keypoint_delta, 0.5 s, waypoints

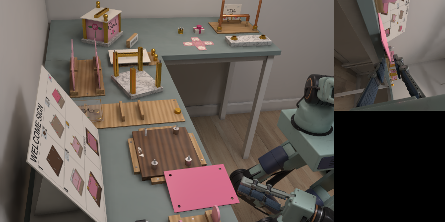R 279 750 716, -91 -9 41, 3 -99 -15, 26. Base. Camera 761, 3 57 82, 100 -6 0

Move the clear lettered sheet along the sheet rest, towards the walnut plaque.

R480403530501541479486550484 B500500500
